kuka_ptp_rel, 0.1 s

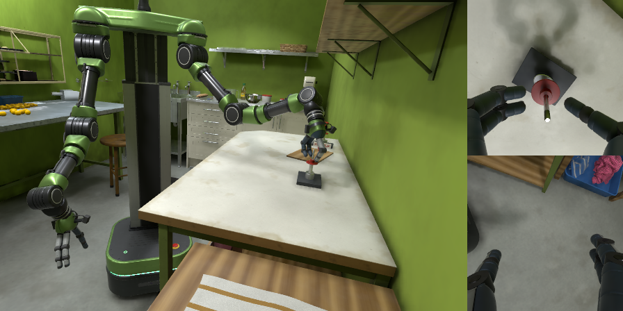R joints 10 24 45 13 -95 -6, 564 -246 585, 29 20 -94, 95 -21 24, 126, tips 0 -75 146, 12 74 147, -12 74 147. L joints 39 45 69 28 -82 139, 640 612 943, 3 2 -100, 100 -9 3, 49, tips 0 34 130, 12 -33 131, -12 -33 131. Torso joints 557. Base. Camera 1463 39 1236, -91 28 -30, 28 96 7

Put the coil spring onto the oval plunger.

R: PTP_REL {A1 -0.01, A2 -0.02, A3 0.05, A4 0.00, A5 -0.03, A6 0.01}
L: PTP_REL {A1 0.42, A2 0.54, A3 2.38, A4 0.03, A5 -2.22, A6 0.68}
L: GRIP(49.8)
